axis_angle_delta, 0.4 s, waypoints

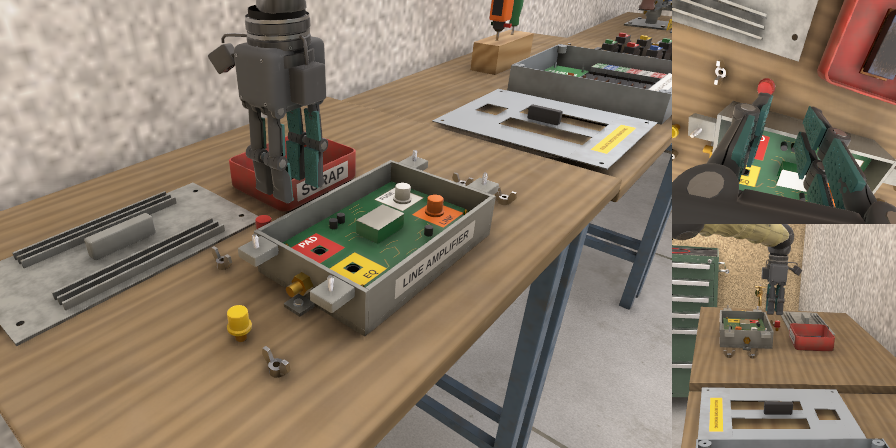R 789 -183 88, -1 0 -100, -21 -98 0, 36. Camera 466 253 352, 44 -73 -52, -86 -51 -1

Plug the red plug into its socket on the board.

position: 2.4 2.5 -1.5; rotation: 0.31 -0.94 0.12 0.5
